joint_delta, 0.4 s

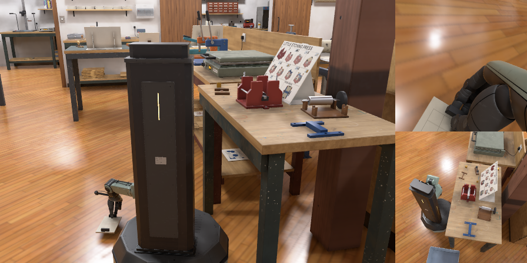R joints -56 23 56 -20 -63 61, 441 468 50, -22 5 -97, 97 5 -22, 7, tips 19 42 148, 30 66 149, 8 70 149, -14 50 69. Torso joints 45. Base. Camera -1507 -285 1300, 94 9 -32, 10 -100 0

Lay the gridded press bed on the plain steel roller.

R499486568505451483493t505531487i498488495m499486493r500502499 B500500500
